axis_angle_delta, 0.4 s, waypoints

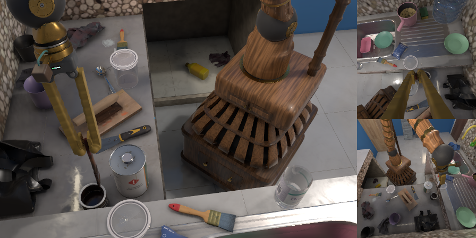R 872 -73 1066, 16 27 -95, 75 -65 -6, 7. Camera 1087 348 1701, -49 -37 -79, -60 80 0

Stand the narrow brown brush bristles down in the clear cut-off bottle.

position: -8.2 11.8 3.7; rotation: -0.15 -0.98 0.14 1.7; gripper: 0.0
